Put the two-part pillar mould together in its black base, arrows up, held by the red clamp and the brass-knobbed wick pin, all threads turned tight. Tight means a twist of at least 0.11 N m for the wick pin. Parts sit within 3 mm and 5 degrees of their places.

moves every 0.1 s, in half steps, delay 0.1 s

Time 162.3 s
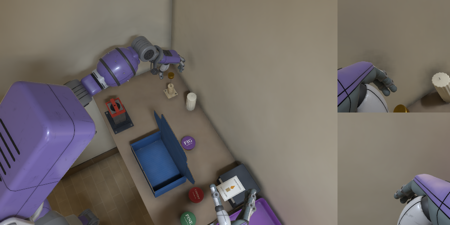C562 R543700296507491599595530496096t515488623i521606624m504606625r487607622e470747215 L503755430500600502412501453067t515495624i524413625m506411626r490460566e423711374

L500520500t500489500i500512500m500512500
L500510500t500490500i500512500m500513500
L500506500t500491500i500512500m500513500
Lt500491500i500512500m500513500
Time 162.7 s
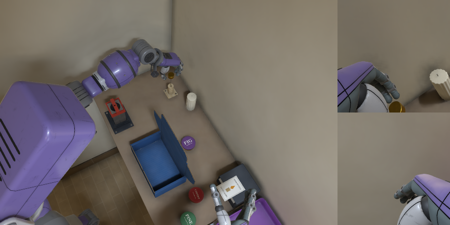C562 R543700296507491599595530496096t515488623i521606624m504606625r487607622e470747215 L503758430500600502411501453037t515481624i524429625m506428626r490460566e423712373

Lt500490500i500512500m500513499
Lt500490500i500505500m500506499
Lt500500499m500501499
Lt501489497i499505498m499506497r500500499
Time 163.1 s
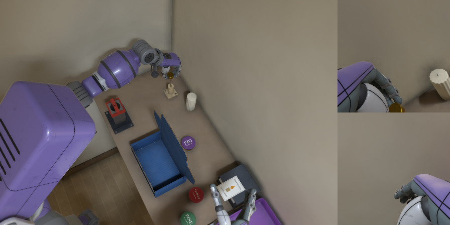C562 R543700296507491599595530496096t515488623i521606624m504606625r487607622e470747215 L503758430500600502412501453021t515474625i524439626m507437626r490460566e423712373

Lt502479493i498511496m499511495r500500497
Lt503472490i498514495m499514494
L500496500r500500497
L500478500t503472490i497514494m500515493r500500497
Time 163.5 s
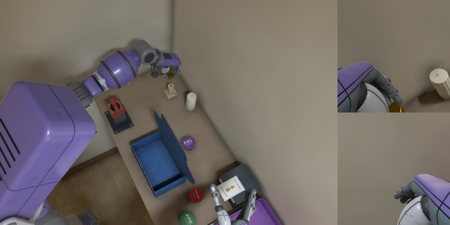C562 R543700296507491599595530496096t515488623i521606624m504606625r487607622e470747215 L503758430500600502412501453018t515472624i524440625m506438625r490460563e423712373

L500458500i497514495
L500432500m499515494r500500497
L496424499
L486428496500498500500r500499497
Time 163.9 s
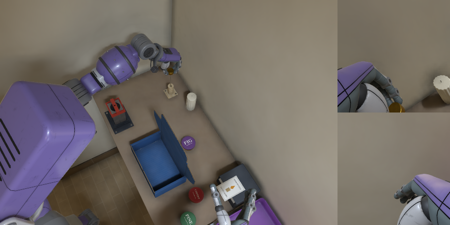C562 R543700296507491599595530496096t515488623i521606624m504606625r487607622e470747215 L503749430501600502412502453018t515473624i525441625m506439626r490460559e423710374

L470444490498496501500
L443460479498492501500
L419466471498490499500r500499499
L399474459498488499500
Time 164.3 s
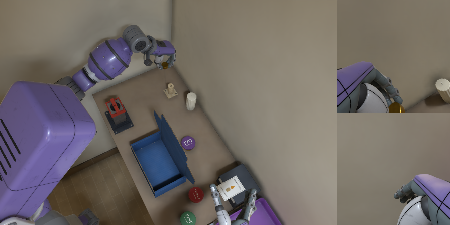C562 R543700296507491599595530496096t515488623i521606624m504606625r487607622e470747215 L495738427500600502413501450018t516472624i525441625m506439626r490459557e417711377

L389474448498486501500
L386478437498484501500r500499499
L392478432498482501500
L395474425498480501500
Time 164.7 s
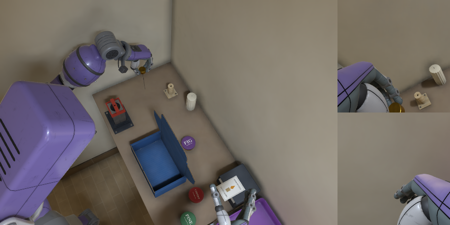C562 R543700296507491599595530496096t515488623i521606624m504606625r487607622e470747215 L473732416501600501419501441018t516472624i525441625m506439626r490458556e396721377

L402470425498480501500
L411468429498482501500e432504493
L421468440498482501500e430482507
L443480456498486501500e437470512
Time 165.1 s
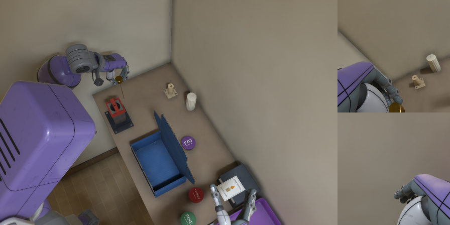C562 R542700296507491599595530496096t515488623i521606624m504606625r487607622e470747215 L454726402501600501428501431018t516472624i525441625m506439626r490457556e380725375

L458492470498488501500e446468511
L479500484e469480506
hold
L500500500
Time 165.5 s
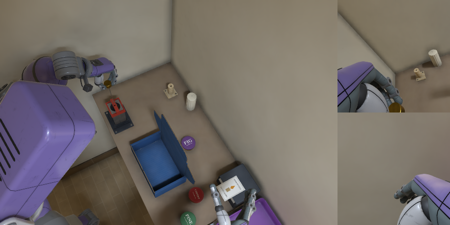C562 R542700296507491599595530496096t515488623i521606624m504606625r487607622e470747215 L447725396500600501433501426018t516472624i525441625m506439626r490457556e369720377

hold
Lt502473490i496514494
Le515514491
Le527530484
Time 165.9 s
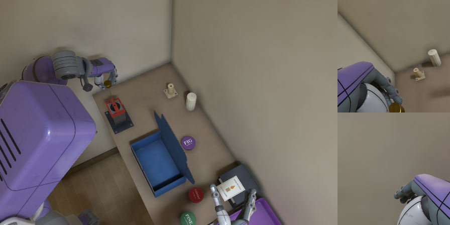C562 R542700296507491599595530496096t515488623i521606624m504606625r487607622e470747215 L447724396500600500433500426018t515473624i524441625m505439626r490457556e369720377

Le530532481
hold
hold
hold
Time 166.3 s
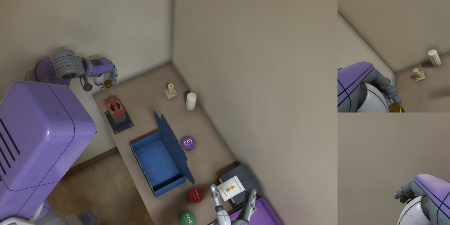C562 R543700296507491599595530496096t515488623i521606624m504606625r487607622e470747215 L447724397500600500433500426018t515473624i523440625m505439626r490457556e373725374

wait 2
L500504500
L502508501
L502512501e489496501
L502512501e487494503
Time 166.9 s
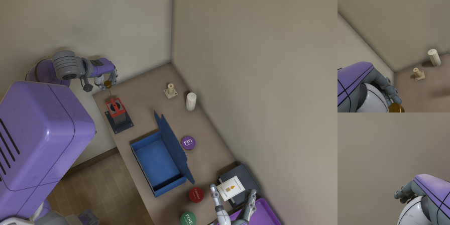C562 R543700296507491599595530496096t515488623i521606624m504606625r487607622e470747215 L447725397500600500433500426018t515473624i523440625m505439626r490457556e373725374

L500512500e485492502
L500512500498500499500e487494501
L500512500
L500512500
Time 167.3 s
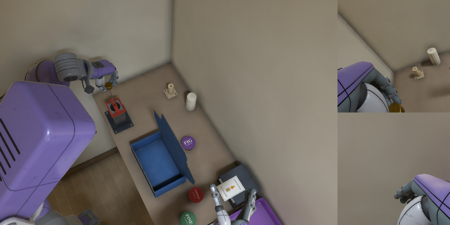C562 R542700296507491599595530496096t515488623i521606624m504606625r487607622e470747215 L447728397500600500433500426018t515473624i523440625m505439626r490457556e370724374

L500510500
Lt501473490
hold
hold
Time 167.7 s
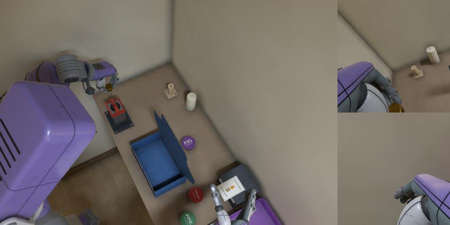C562 R543700296507491599595530496096t515488623i521606624m504606625r487607622e470747215 L447730396500600499433500426018t515473624i523440625m505439626r490457556e369724374

L500520500
L500544500502500501500
L500570500
L500584500
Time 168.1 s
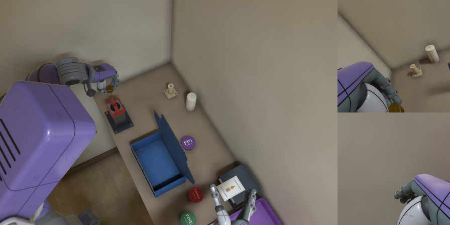C562 R543700296507491599595530496096t515488623i521606624m504606625r487607622e470747215 L447734397500600500433500426018t514473624i523441625m505439626r490457556e367726372

L500586500
L500578500
L500556500
L498538499
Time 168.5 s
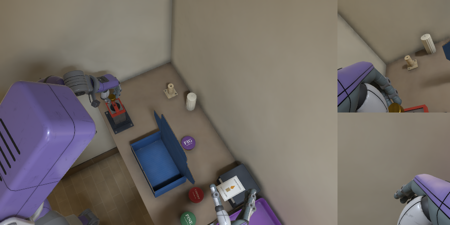C562 R543700296507491599595530496096t515488623i521606624m504606625r487607622e470747215 L447751397500600500433500426018t514473624i523441625m505439626r490457556e362731365

L500524500
L501522498500504500500
L500514500500530500500
L500506500500560500500
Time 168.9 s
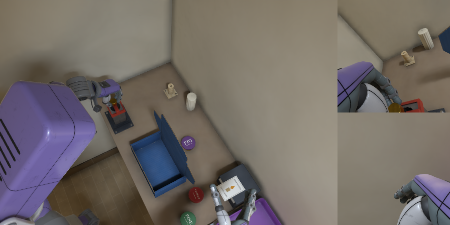C562 R543700296507491599595530496096t515488623i521606624m504606625r487607622e470747215 L447757397500600500432500427018t514473624i523441625m505439626r490457556e361732362

L498500499500576500500
L496500499500580500500
L496500499500578500500
L496500501500576500500
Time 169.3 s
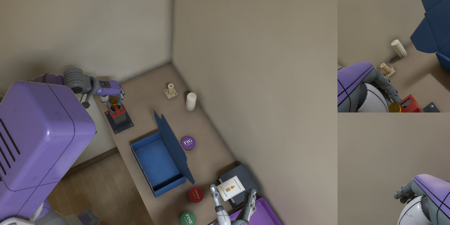C562 R543700296507491599595530496096t515488623i521606624m504606625r487607622e470747215 L447758396500600500406500465018t515472624i523440625m505439626r490457556e355724367

L498500501499550498500
hold
L498498501500504500500
hold
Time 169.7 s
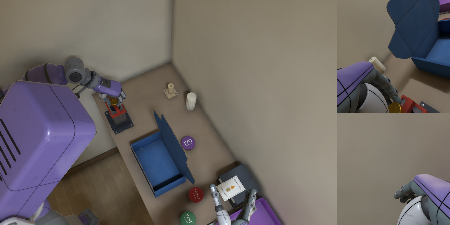C562 R543700296507491599595530496096t515488623i521606624m504606625r487607622e470747215 L447758396501600500400501500018t515472624i523440625m505439626r490457556e355720371

L499500502t501480494i499512496m500512495
L501500502t500493499i500504499m500504499
L504500501t500501500i500499500m500499500
L506500502i499498500
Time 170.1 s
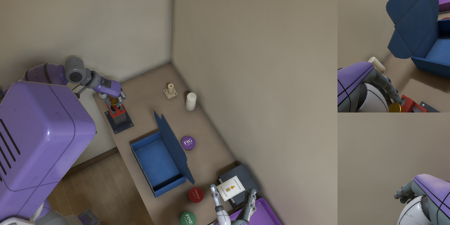C562 R542700296507491599595530496096t515488623i521606624m504606625r487607622e470747215 L447758396500600500400500500019t515473624i524440625m505439626r490457556e355720371

L506500502t500501500i499498500m500498500
L512500501t500501500i499497500m500497500
L520500501499500502500t499503499i500493500m500493500r500501502
L526500503t499507499i500488500m500488499r500501505
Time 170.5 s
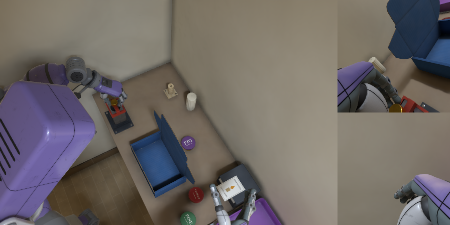C562 R542700296507491599595530496096t515488623i521606624m504606625r487607622e470747215 L448758396500600500400500500026t516478625i523437625m505436626r490457556e357720372

L530500504t499510499i501484500m501484499r500501505
L526500513501494498500t499511499i501484500m501484500r500501506
L519500522501488498500t499507499r500501505
L517500521500484500500r500501504
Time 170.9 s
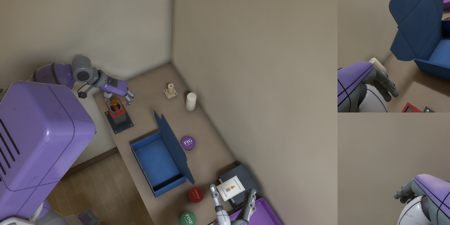C562 R542700296507491599595530496096t515488623i521606624m504606625r487607622e470747215 L453758397499600500400499499062t516497624i523420626m506419625r490459562e362722373

L522500518500482500500t498498500
L525500508500482500500t498496501
L523500498501482498500t500494501
L520500489501482498500t503493501
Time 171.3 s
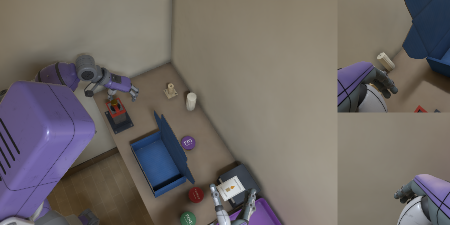C562 R542700296507491599595530496096t515488623i521606624m504606625r487607622e470747215 L457758401499600500401499487071t511501623i524415625m506415626r490460565e366723373

L513500483500482500500t507492501
L504500478498482499500t511492501
L494502476498482499500t515495502
L485502478498480499500t517501502
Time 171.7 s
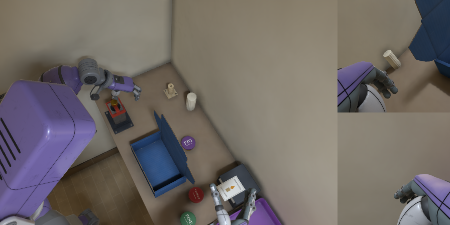C562 R543700296507491599595530496096t515488623i521606624m504606625r487607622e470747215 L459758400499600501403500476059t504489623i524415625m506415626r490460565e367725372

L476504481500480500500t518509502
L470506496499480502500t512516501
L468506510499482502500t504517500
L478502521500482500500t500513499
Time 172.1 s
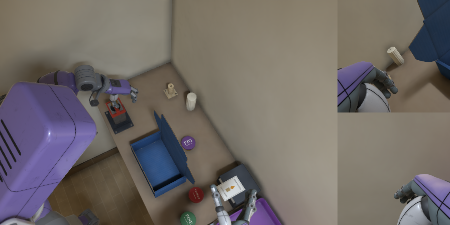C562 R543700296507491599595530496096t515488623i521606624m504606625r487607622e470747215 L456758397499600500407500464057t525487625i524415625m506415626r490460565e363726370

L486500523500482500500t495508499
L495500526500482500500t493504499
L504500526500482500500t495500500
L512500524500482500500t494497500
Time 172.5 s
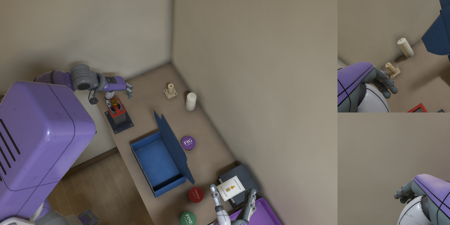C562 R542700296507491599595530496096t515488623i521606624m504606625r487607622e470747215 L452758401499600500412499452071t523501624i524415625m506415626r490460565e361726369

L520500518500484500500t493493500
L524500510501484498500t495490500
L525500498501482498500t501490500
L518500486500482500500t506492501
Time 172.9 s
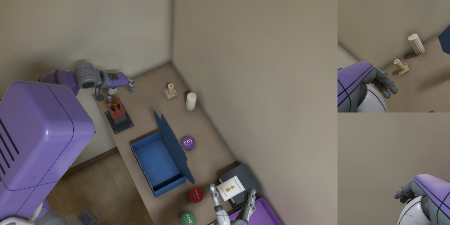C562 R542700296507491599595530496096t515488623i521606624m504606625r487607622e470747215 L454758406499600500419499442069t509499623i524415625m506415626r490460566e366728369

L512500478500482500500t509495501
L500502475500482500500t513500502
L493502473500482500500t514506502
L481504478500482500500t512512501
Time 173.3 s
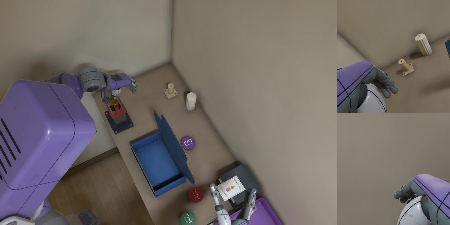C562 R543700296507491599595530496096t515488623i521606624m504606625r487607622e470747215 L457758404500600500426500433051t510481623i524415625m506415626r490460566e369730368

L472506487500482500500t506517500
L468504498499482502500t499518500
L471502509499482502500t496514500
L477502517500482500500t495508500
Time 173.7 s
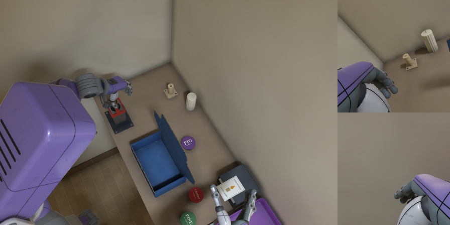C562 R543700296507491599595530496096t515488623i521606624m504606625r487607622e470747215 L453758401500600500435500424064t525494624i524415625m506415626r490460566e367732366

L486500523500482500500t494502500
L494500523500484500500t493498500
L502500523500484500500t493495500
L509500521500484500500t494492500
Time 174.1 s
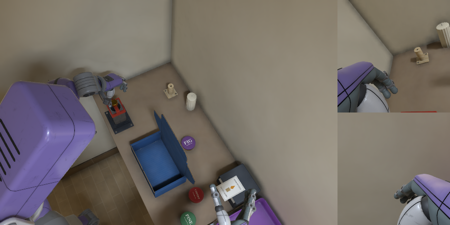C562 R542700296507491599595530496096t515488623i521606624m504606625r487607622e470747215 L449758405500600500445499416074t519504624i524415625m506415626r490460566e366732365

L516500519500482500500t498490500
L521500507500482500500t502490500
L521500497502482501500t507491501
L517500484500482500500t510494501
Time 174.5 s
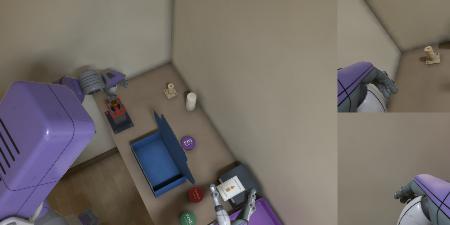C562 R542700296507491599595530496096t515488623i521606624m504606625r487607622e470747215 L451758409499600500456499410066t506495623i524415625m506415626r490460566e372734366

L510500476500482500500t512499501
L501502471500482500500t513506501
L491504473500482500500t509512501
L479506476500482500500t504516501
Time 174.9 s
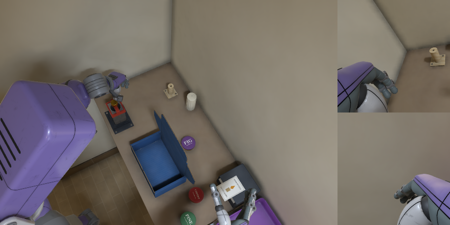C562 R543700296507491599595530496096t515488623i521606624m504606625r487607622e470747215 L453758406500600500467500406050t517480623i524415625m506415626r490460566e376736364

L473506485500484500500t498518501
L470504494499484502500t494515500
L470502505499484502500t493509499
L478500515500484500500t492503500
